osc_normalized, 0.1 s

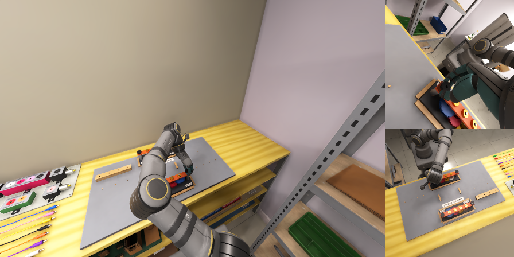R 411 -30 97, 0 0 -100, -99 -15 0, 17, tips 13 23 104, 20 53 105, 5 52 106. Base. Camera 20 122 624, 76 -35 -55, -42 -91 0

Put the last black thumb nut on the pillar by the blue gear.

[0.000, -0.002, -0.002, 0.001, 0.003, -0.147, 0.94, 0.000, 0.000, 0.000, 0.000, 0.000, 0.000, 0.000, 0.000, 0.000, 0.000, 0.000, 0.000]
